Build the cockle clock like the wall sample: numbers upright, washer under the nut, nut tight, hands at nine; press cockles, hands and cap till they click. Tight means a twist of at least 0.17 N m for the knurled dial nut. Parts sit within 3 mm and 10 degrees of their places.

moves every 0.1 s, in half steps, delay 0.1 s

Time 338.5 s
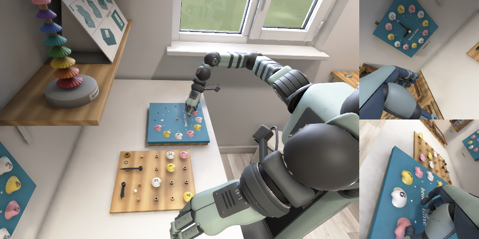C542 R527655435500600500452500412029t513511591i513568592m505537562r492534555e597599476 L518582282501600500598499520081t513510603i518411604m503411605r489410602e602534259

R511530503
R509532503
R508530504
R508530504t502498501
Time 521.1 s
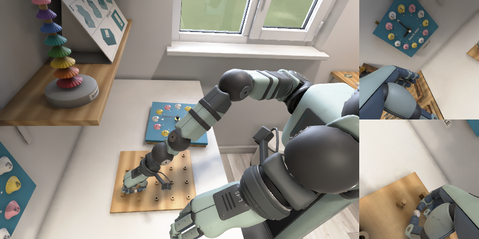C542 R473664337500600500403500476004t514527591i515551592m505536562r491534556e546570371 L517582281501600500598499520081t513510603i518411604m503411605r489410602e603534259

Ri501495500
Rt500499499i500499499
Rt500502497i500497497m500500498r500500498
Rt501505496i501496496m500500497
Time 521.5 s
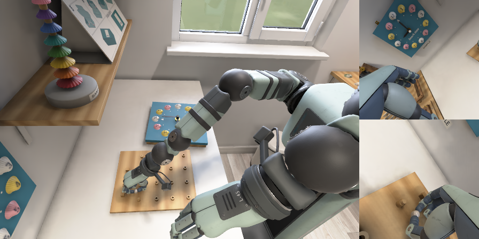C542 R473663337500600500403500476003t514527590i515549591m505536562r491534555e546570371 L517582281501600500598499520081t513510603i518411604m503411605r489410602e603534259

Ri501496498r500500497
Rt501506498i501495498m500500497
R501496504m500500497r500500498
R501494504r500500498
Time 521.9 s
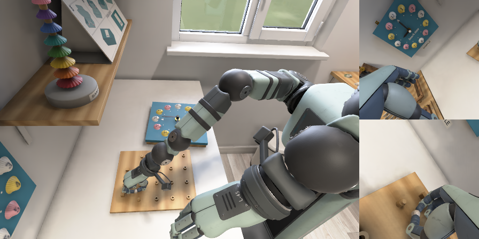C542 R473663337500600500403500476002t515528589i516548591m505536558r491534552e546570371 L517582281501600500598499520081t513510603i518411604m503411605r489410602e603534259

R503490501i501494498m500500497r500500498
R503486501
R503478501t501506498m500500497r500501498
R503466503
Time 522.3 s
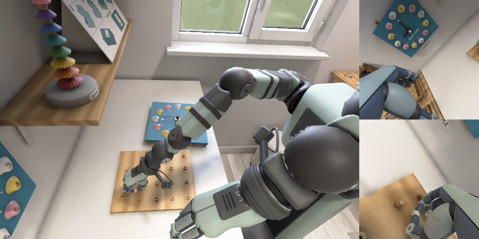C542 R473661337500600500403500476001t515528590i516548591m505536555r491534550e546568371 L517582281501600500598499520081t513510603i518411604m503411605r489410602e603534259

R504446505
R506432513500498500500m500501499r500501498
R517436541500496500500
R528452571500496500500
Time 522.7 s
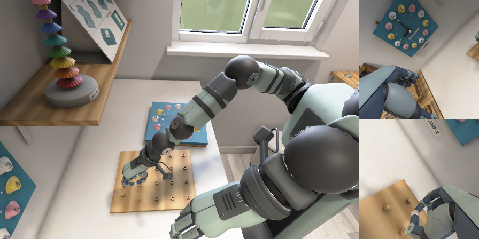C542 R474649340499600500403499475002t515528590i516548592m505537553r491535548e549557375 L517582281501600500598499520081t513510603i518411604m503411605r489410602e603534259

R535472592500494500500
R539490599500494500500
R540500601500494500500
R539500599500494500500
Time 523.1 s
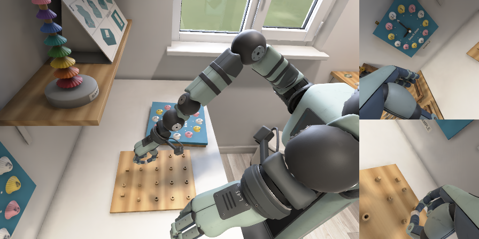C542 R483645363499600500404499470002t515528590i516548592m505537553r491535547e552546387 L517582281501600500598499520081t513510603i518411604m503411605r489410602e603534259

R539500599499494498500
R539498599499494498500
R540498601500494500500
R540500601502494499500
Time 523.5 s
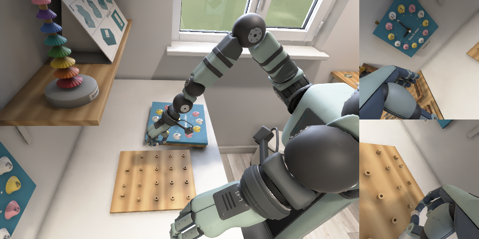C542 R490645381499600499406499467002t515528590i516548592m505537553r491535547e554540401 L517582281501600500598499520081t513510603i518411604m503411605r489410602e603534259

R539500599502494499500
R539500599500494500500
R541498598500494500500
R541500598500494500500
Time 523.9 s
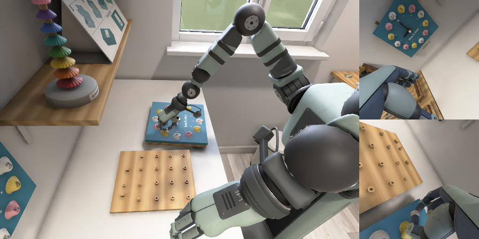C542 R498645402499600500407499463002t515528590i516548592m505537553r491535547e558538417 L517582281501600500598499520081t513510603i518411604m503411605r489410602e603534259

R539500599500494500500
R539500597
R533500580500494500500
R527502561500494500500
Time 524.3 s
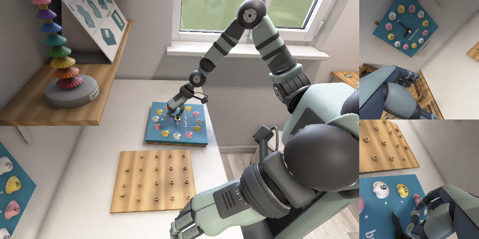C542 R506646421499600499409499459002t515528590i516548592m505537553r491535547e564538432 L517582282501600500598499520081t513510603i518411604m503411605r489410602e603534259

R516506537502494499500
R507508517502494499500
R504506505
hold
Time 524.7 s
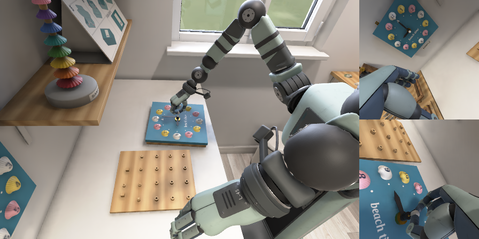C542 R508647427500600500410500455002t515528590i516548592m505537553r491535547e565539435 L517582282501600500598499520081t513510603i518411604m503411605r489410602e603534259

hold
hold
hold
hold
hold
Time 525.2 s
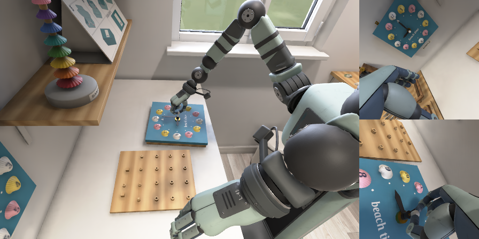C542 R508647427500600500410500456002t515528590i516548592m505537553r491535547e565539435 L517582282501600500598499520081t513510603i518411604m503411605r489410602e603534259

hold
R501498497
R503498495
hold
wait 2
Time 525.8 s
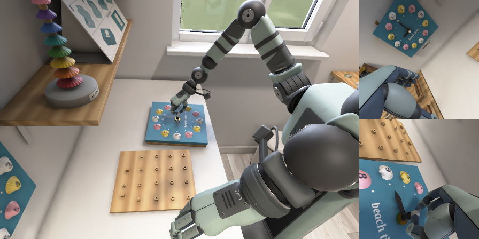C542 R508647426500600500410500456002t515528590i516548592m505537553r491535547e565539435 L517582282501600500598499520081t513510603i518411604m503411605r489410602e603534259

R500500500
R498502501498500501500
R497504499
R499506498
R502506499
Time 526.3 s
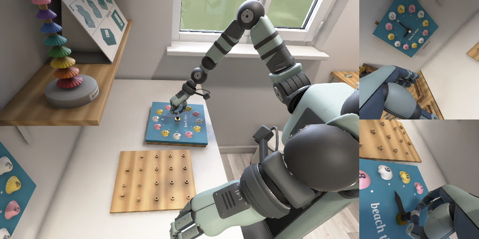C542 R508648426500600499410499456002t515528590i516548592m505537553r491535547e564540436 L517582282501600500598499520081t513510603i518411604m503411605r489410602e603534259

R502504499
R502502499
R502502499
R502504499t502506498m500501500r500501499
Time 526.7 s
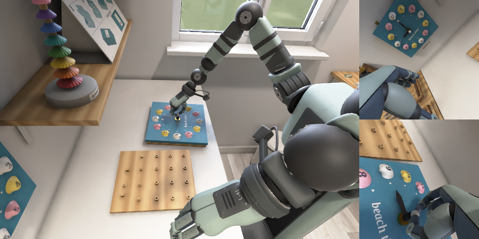C542 R508649426500600499410499456002t515528590i516548592m505537553r491535547e563541436 L517582282501600500598499520081t513510603i518411604m503411605r489410602e603534259

hold
R502502499
R502498499
R502498499
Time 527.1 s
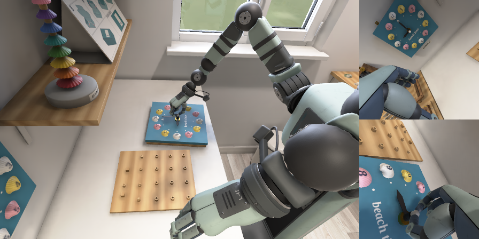C542 R508650426499600499410499456002t516528591i516547591m505538553r491536546e563541436 L517582282501600500598499520081t513510603i518411604m503411605r489410602e603534259

hold
hold
hold
hold
R502498499t501504498i500496498
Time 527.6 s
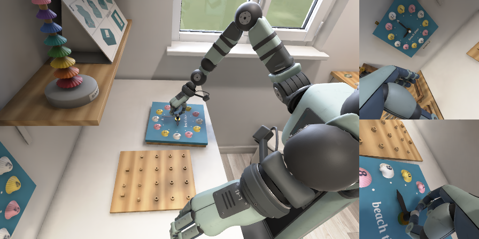C542 R508650426500600499410499456002t516528591i516547591m505538553r491536546e563541436 L517582282501600500598499520081t513510603i518411604m503411605r489410602e603534259

Rt500501500i500499500
R502496499t500499500i500501500
hold
R502496499t500499500i500501500
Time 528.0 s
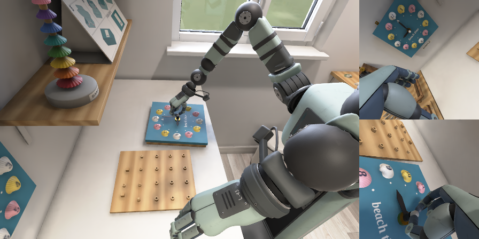C542 R508650426500600499410499456004t516526591i516548592m505538553r491536546e563541436 L517582282501600500598499520081t513510603i518411604m503411605r489410602e603534259

R502494499t500499500i500501500
R502492499t500496500i500504500
R502490499
R502490499t499498500i499504500m500499503r500499503
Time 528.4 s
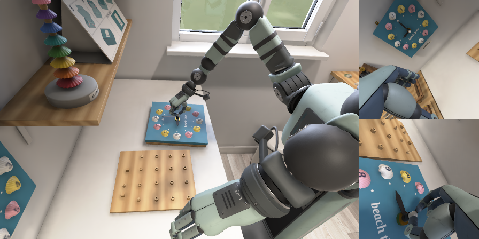C542 R508648426499600499410499456009t516523591i516552592m505538553r491536546e564540436 L517582282501600500598499520081t513510603i518411604m503411605r489410602e603534259

R504490499t499501500m500499506r500498505
Rm500498506r500498506
R502496499m500499506r500499505
Rm500500504r500499504
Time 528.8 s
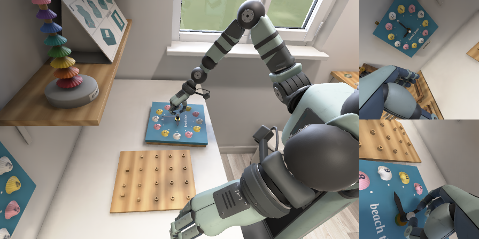C542 R508647426500600499410499456008t515524591i515554592m505536561r491534553e564540435 L517582282501600500598499520081t513510603i518411604m503411605r489410602e603534259

hold
Rt500502500i500498500
R503496501502500499500t500505500i501495500
hold
R503496501i501495500
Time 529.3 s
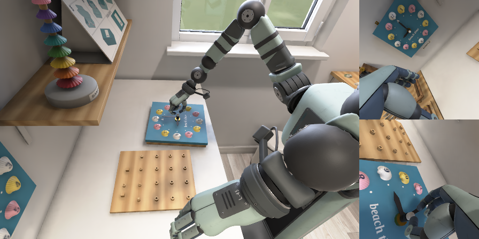C542 R508647426500600500410500456004t515527591i515551592m505537562r491533555e565539435 L517582282501600500598499520081t513510603i518411604m503411605r489410602e603534259

Ri500495500
Rt500502500i500495500
Rt500503499i500495499
Rt500504499
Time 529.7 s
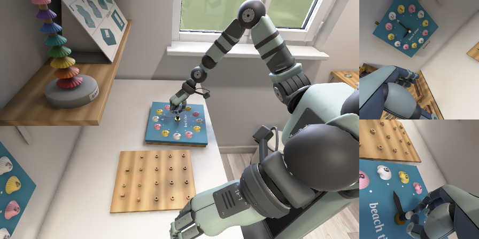C542 R508647427500600500410500456000t515530591i516545592m505537562r491533555e565539435 L517582282501600500598499520081t513510603i518411604m503411605r489410602e603534259

Rt500504500
R504500499t500504500
R504502499t500504500i500499500
R502502499t500501499i500498499
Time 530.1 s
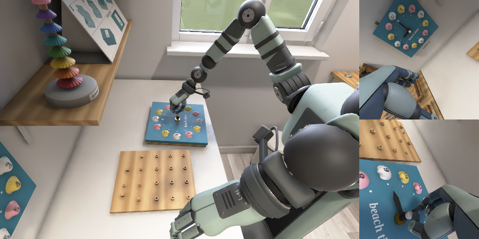C542 R508647427500600500410500456000t515533591i516543592m505537562r491533555e565539435 L517582282501600500598499520081t513510603i518411604m503411605r489410602e603534259

Rt500502498i500497498m500500498r500501499
Ri501496498m500500497r500500498
Rr500500498
Rm500500498r500500498
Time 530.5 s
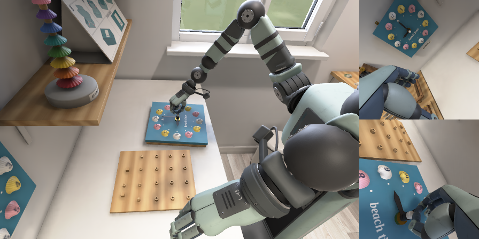C542 R508647427500600500410500456000t514534590i516542591m505537559r491534553e564539435 L517582282501600500598499520081t513510603i518411604m503411605r489410602e603534259

R504504499m500500498r500501498
R506510500
R506516500
R509522501t501506497i501494497
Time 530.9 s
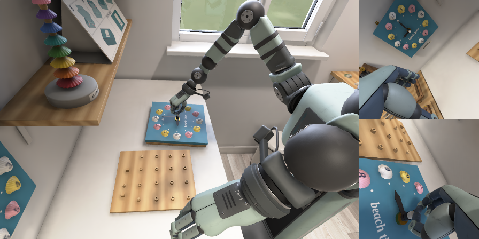C542 R508648426499600500410499456000t514534589i517542590m505537558r491535551e564540436 L518582281501600500598499520081t513510603i518411604m503411605r489410602e603534259

R511528501t502511495i502491495m500500499r500500498
R513532502i502489494m500500498
Rt502512495m500500497r500501498
Rr500501498
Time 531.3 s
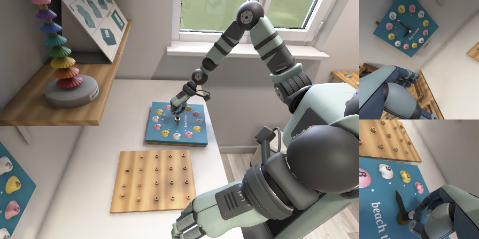C542 R508649426498600500410498456000t514534588i516543589m506537555r491535549e563541436 L518582281501600500598499520081t513510603i518411604m503411605r489410602e602534259

Rt502511496m500500498r500501498
Rm500501498r500501498
R511528503i502490496
R507510502t501503501i500498500m500500501r500499501
R503490501t500488505i498515504m500498504r500499504
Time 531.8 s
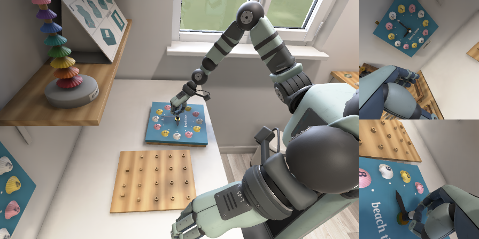C542 R508649426499600500410499456000t514534588i516543589m506537553r491536547e563541436 L518582281501600500598499520081t513510603i518411604m503411605r489410602e602534259

R501468502t498475504i496526504m500499508r501497506
R503444501i497525502r500499507
R511418496t499484501i498515500m500501505
R522406489t500494499
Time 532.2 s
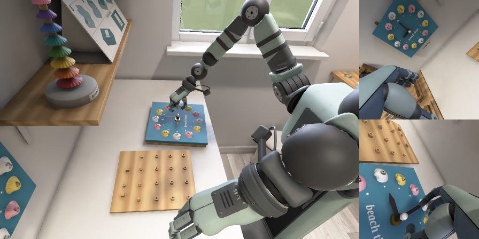C542 R508639426500600500410500456029t512511593i513569593m506536561r491534555e570534433 L517582282501600500598499520081t513510603i518411604m503411605r489410602e603534259

R545414476r500500501e556440439
R566434465t500499499e548444412
R574452460e540456406
R566464463e534470414
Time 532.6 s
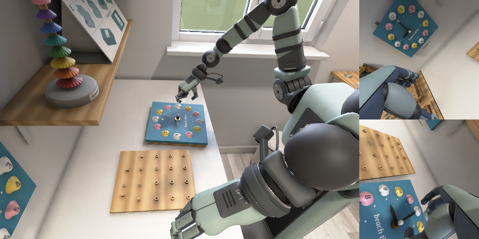C542 R520623420499600500410500456032t513508592i512570593m506537562r491534556e581522417 L517582282501600500598499520081t513510603i518411604m503411605r489410602e603534259

R552474471e522482430
R536482482e511492448
R519492492
hold
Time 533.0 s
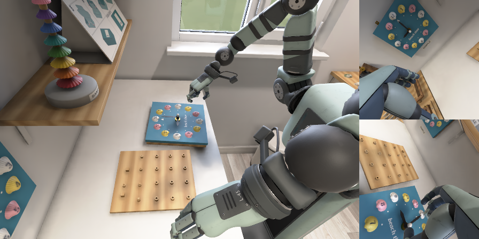C542 R528619415499600500410500456033t513508592i512570593m506537562r491534556e585519406 L518582281501600500598499520081t513510603i518411604m503411605r489410602e603534259

hold
hold
hold
hold
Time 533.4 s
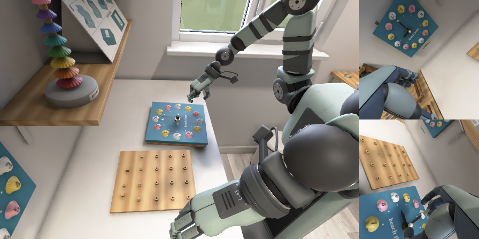C542 R528619415500600500410500456033t513508592i512570593m506537562r491534556e585519406 L517582282501600500598499520081t513510603i518411604m503411605r489410602e603534259

hold
hold
hold
hold
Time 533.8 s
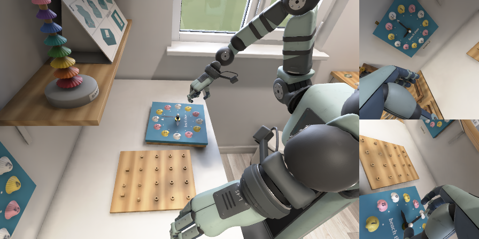C542 R528619415500600500410500456033t513508592i512570593m506537562r491534556e585519406 L517582282501600500598499520081t513510603i518411604m503411605r489410602e603534259

hold
hold
hold
hold
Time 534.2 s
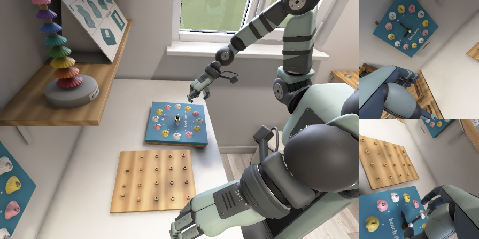C542 R528619415500600500410500456033t513508592i512570593m506537562r491534556e585519406 L517582282501600500598499520081t513510603i518411604m503411605r489410602e603534259

done
